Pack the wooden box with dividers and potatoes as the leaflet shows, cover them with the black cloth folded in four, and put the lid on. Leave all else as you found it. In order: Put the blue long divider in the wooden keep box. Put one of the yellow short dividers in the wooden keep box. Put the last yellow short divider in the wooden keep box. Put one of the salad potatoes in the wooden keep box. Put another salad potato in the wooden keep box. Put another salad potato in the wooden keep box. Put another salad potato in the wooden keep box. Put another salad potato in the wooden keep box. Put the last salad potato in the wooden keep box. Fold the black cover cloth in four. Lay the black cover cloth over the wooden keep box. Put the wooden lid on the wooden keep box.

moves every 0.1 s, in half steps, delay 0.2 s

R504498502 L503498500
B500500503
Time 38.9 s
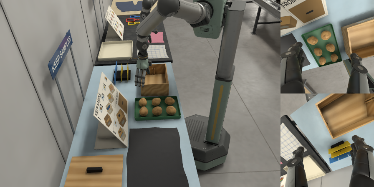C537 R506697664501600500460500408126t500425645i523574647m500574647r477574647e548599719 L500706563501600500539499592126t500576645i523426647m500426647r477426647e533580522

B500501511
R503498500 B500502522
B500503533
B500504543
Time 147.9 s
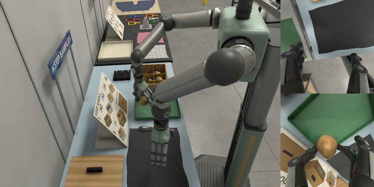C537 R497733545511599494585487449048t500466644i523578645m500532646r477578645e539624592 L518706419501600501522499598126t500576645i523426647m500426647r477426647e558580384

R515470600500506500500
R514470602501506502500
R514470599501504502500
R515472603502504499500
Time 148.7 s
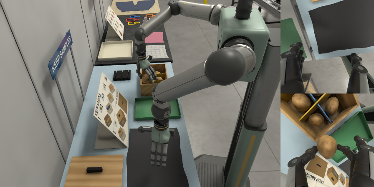C537 R502720588511599493580487441048t500466644i523578645m500532646r477578645e554613622 L518706419501600501522499598126t500576645i523426647m500426647r477426647e558580384

R515504606501506502500
R513506605
R515508603503504500500
R514508602503506500500
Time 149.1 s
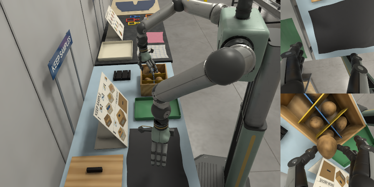C537 R504719612509599493577488438048t500466644i523578645m500532646r477578645e562611630 L518706419501600500522499598126t500576645i523426647m500426647r477426647e558580384

R513508605501506502500e513522515
R511504593501506502500
R514504580
R509502550500502500500
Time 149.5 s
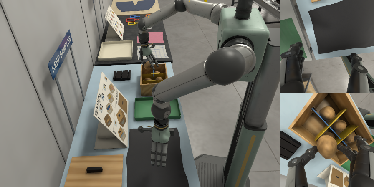C537 R506722634509599493575489435048t500466644i523578645m500532646r477578645e566614634 L518706419501600500522499598126t500576645i523426647m500426647r477426647e558580384

R505500522
R503498503
hold
hold
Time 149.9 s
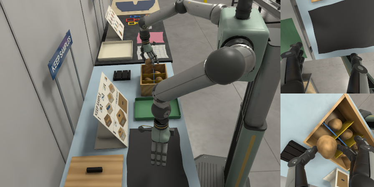C537 R508723647509599493574488433048t500466644i523578645m500532646r477578645e566616635 L518706420501600500522499598126t500576645i523426647m500426647r477426647e558580384

hold
hold
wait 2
R503498497
hold
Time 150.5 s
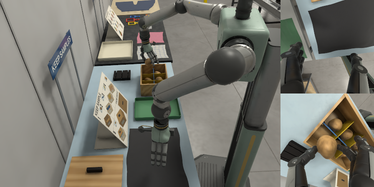C537 R508723647509599493574489433048t500466644i523578645m500532646r477578645e566616635 L518706419501600500522499598126t500576645i523426647m500426647r477426647e558580384

hold
hold
R504518499
R506540498
R504556499e487546485
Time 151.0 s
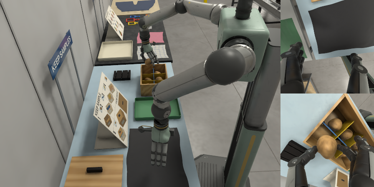C537 R508723646509599493574489433048t500466644i523578645m500532646r477578645e566617634 L518706419501600500522499598126t500576645i523426647m500426647r477426647e558580384

R503560500e484552482
R504554499
R503542500
R503536500
